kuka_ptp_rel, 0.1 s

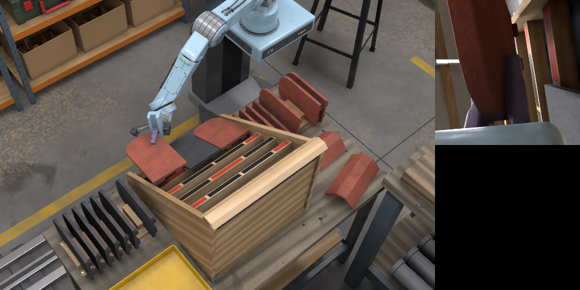R joints 70 71 -14 76 -2 -88 -29, 326 -729 161, 70 -70 14, 19 0 -98, 11. Torso joints 502. Base. Camera 1320 -1320 1723, -44 39 -81, 64 77 2

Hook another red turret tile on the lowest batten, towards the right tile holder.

PTP_REL {A1 -0.01, A2 2.07, A3 0.06, A4 -1.68, A5 -0.11, A6 -0.51, A7 -0.37}
GRIP(0.0)
